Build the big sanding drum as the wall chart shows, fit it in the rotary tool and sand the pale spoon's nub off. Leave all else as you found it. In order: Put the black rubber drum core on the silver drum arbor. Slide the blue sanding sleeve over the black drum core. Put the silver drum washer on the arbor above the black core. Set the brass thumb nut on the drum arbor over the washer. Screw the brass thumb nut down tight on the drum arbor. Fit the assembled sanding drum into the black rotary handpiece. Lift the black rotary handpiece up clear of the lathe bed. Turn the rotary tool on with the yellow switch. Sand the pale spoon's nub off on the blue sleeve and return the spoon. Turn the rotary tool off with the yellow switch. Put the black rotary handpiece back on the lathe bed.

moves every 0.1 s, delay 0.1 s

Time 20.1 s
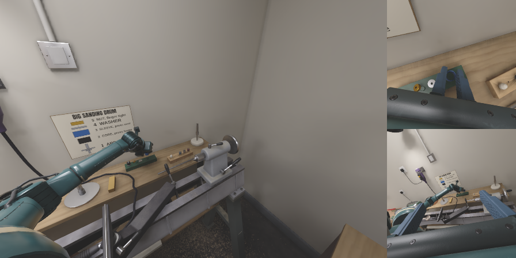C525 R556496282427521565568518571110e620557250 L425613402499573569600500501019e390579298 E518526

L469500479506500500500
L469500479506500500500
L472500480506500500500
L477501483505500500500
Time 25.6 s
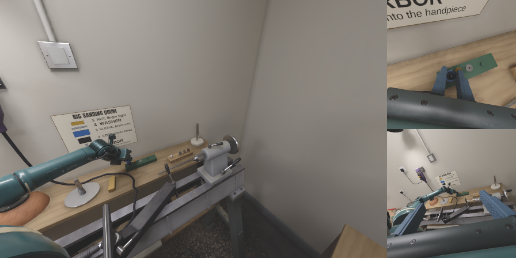C525 R556496282427521565568518571110e620557250 L409618392506576565600492500019e378569286 E518526

hold
L501503500499500501500
L501504500499500503500
L501505500499500504500
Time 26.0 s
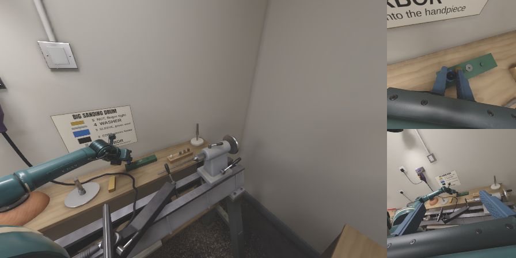C525 R556496282427521565568518571110e620557250 L409618392504576565600494501019e378569287 E518526

L501506500499500505500
L500507500499500505500
L499508499499500504500
L499509499
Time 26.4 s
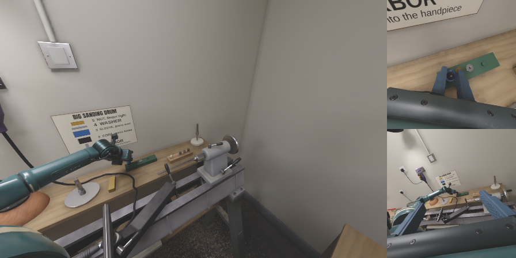C525 R556496282427521565568518571110e619557250 L409618392500576565600499501019e378570288 E518526

hold
hold
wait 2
L499507499
hold
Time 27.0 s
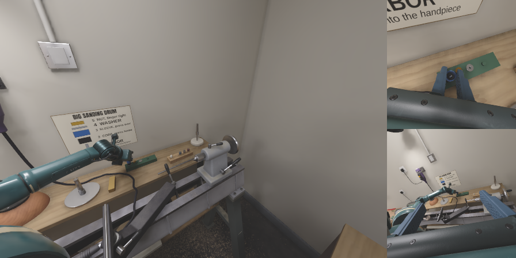C525 R556496282427521565568518571110e619557250 L409618392500575566600500501019e378570288 E518526

L500506498
hold
hold
hold
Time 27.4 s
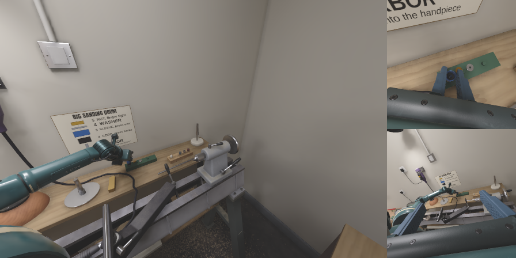C525 R556496282427521565568518571110e620557250 L409617391500576565600500501019e378570287 E518526

hold
hold
L500504499
L500502499
L500500499
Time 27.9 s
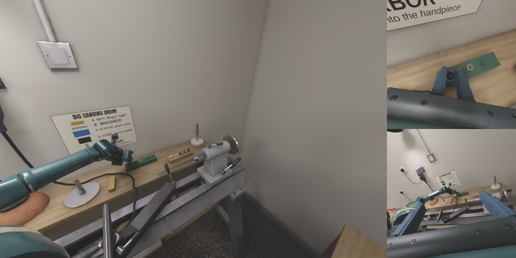C525 R556496282427521565568518571110e620557250 L409617391500576565600500501019e378570287 E518526

L500497500500500500500
L499495500505500500500
L498496499510500500500
L499498497512500500500
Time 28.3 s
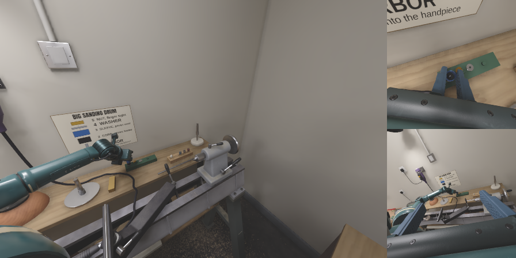C525 R556496282427521565568518571110e620557250 L409616391499573568600500501019e377568285 E518526

L500499497513500500500
L501500498510501500500
L501501499506501500500
L500501499503500500500
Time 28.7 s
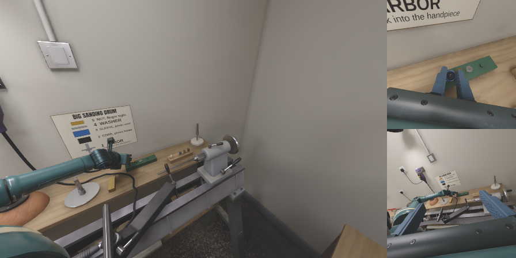C525 R556496282427521565568518571110e620557250 L409616390500562579600500500019e374566282 E518526

L500502499
hold
hold
hold
L500501500
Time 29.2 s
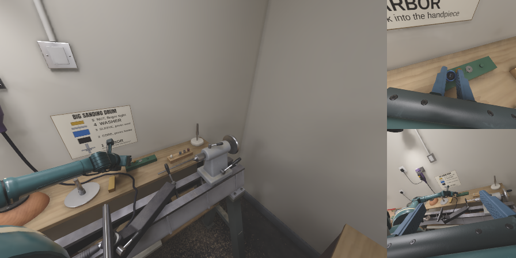C525 R556496282427521565568518571110e620557250 L409617390500560580600500500019e374566282 E518526

L500502500
L500502501
L500501502
L500500502
L500500502
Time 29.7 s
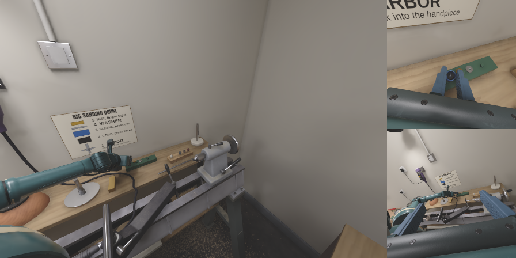C525 R556496282427521565568518571110e620557250 L409617390500560580600500500019e375566282 E518526

L500501502498500500500
L499501503496500500500
L499501503494500500500
L500501502492500500500
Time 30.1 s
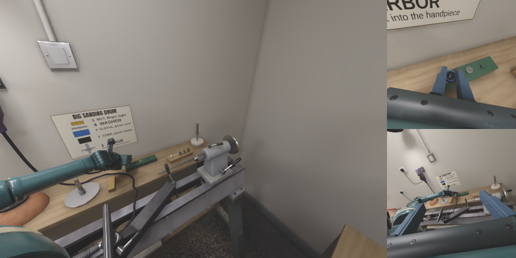C525 R556496282427521565568518571110e620557250 L409617391500563577600500500019e376568283 E518526

L500501502492500500500
L500501502493500500500e504500508
L500502501494500500500
L500502501495500500500
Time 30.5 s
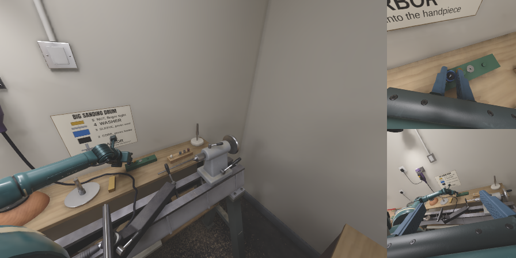C525 R556496282427521565568518571110e620557250 L409618392500572569600500500019e377568287 E518526

L500503501496499500500
L500504500496499500500
L500504500
L500503500
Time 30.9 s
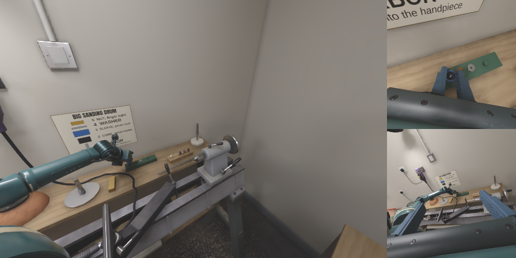C525 R556496282427521565568518571110e620557250 L409619392499576565600500501019e379570288 E518526

hold
hold
hold
L500503500
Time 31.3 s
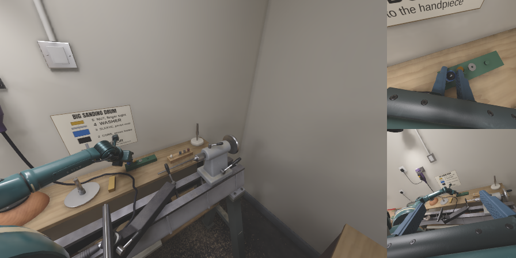C525 R556496282427521565568518571110e620557250 L409620392499576565600500501019e379570288 E518526

L500506500
L500508500
L500508500
L500511500499501500500
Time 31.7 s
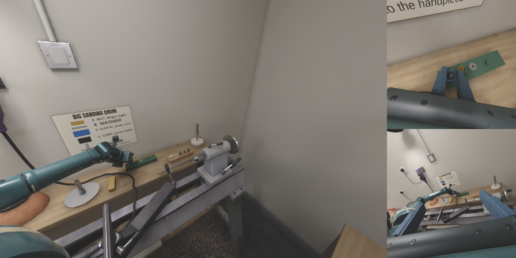C525 R556496282427521565568518571110e619557250 L409621392499576565600500501019e379570288 E518526

L500514500
L500517500
L500520499
hold
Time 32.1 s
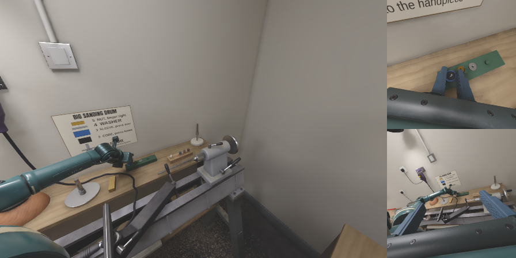C525 R556496282427520565568517571110e619557250 L408621393500575567600500500019e378571289 E518526

hold
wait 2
L500513499
L500508499
L500504499
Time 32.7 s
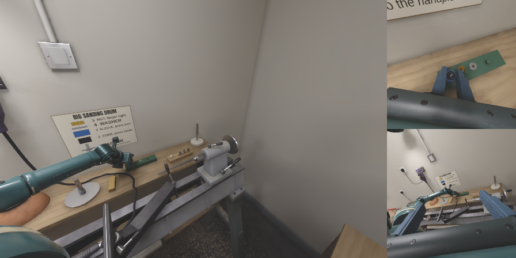C525 R556496282427521565568518571110e619557250 L409621392500575566600500500019e379570288 E518526

L500500498
L502499494
L503500490
L504500487
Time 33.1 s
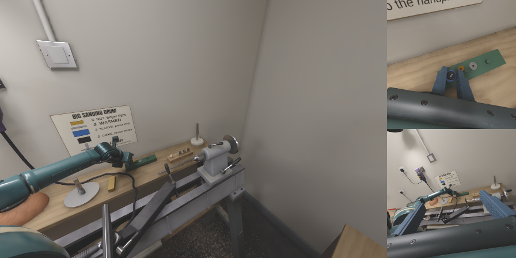C526 R556496282427521565568518571110e620557249 L409621390500576565600500500019e378569287 E518526

L504500486
L503500487
L503500489
L501500493
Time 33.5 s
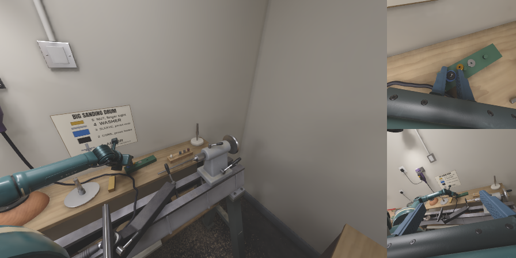C526 R556496282427521565568518571110e620557249 L411621385500576565600500500019e376566284 E518526

hold
hold
hold
L499500500499500500510
L499500501499500500509
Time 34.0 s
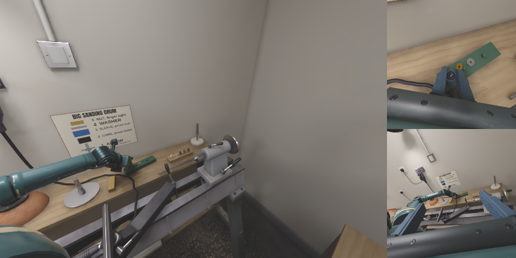C526 R556496282427521565568518571110e620557249 L411621384500576565600500500019e376565284 E518526

hold
hold
hold
hold
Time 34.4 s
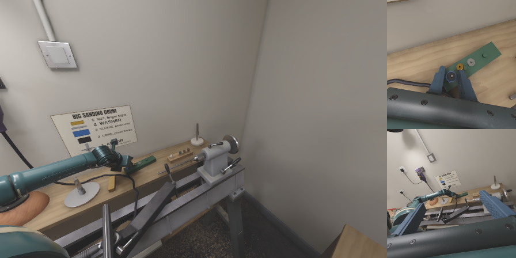C526 R556496282427521565568518571110e620557250 L411621385500577564600500500028e376566284 E518526

L500499500
L501492500
L503485502
L511486511500504500500
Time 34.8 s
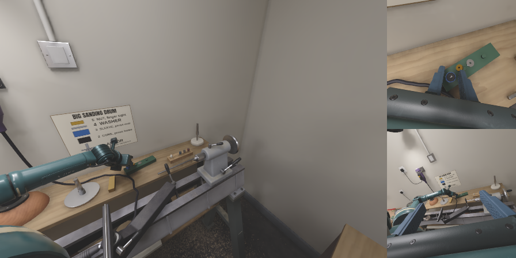C525 R556496282427521565568518571110e620557250 L411618385500577564600500500028e376565285 E518526

L519492521500507500500
L522497525500508500500
L521499522500508500500
L514503514500506500500
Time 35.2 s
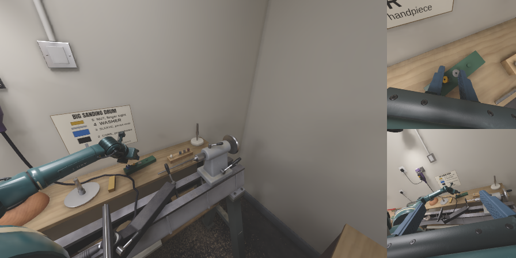C526 R556496282427521565568518571110e620557249 L420616394507577564599500489028e382573292 E518526

L507506507
hold
hold
hold
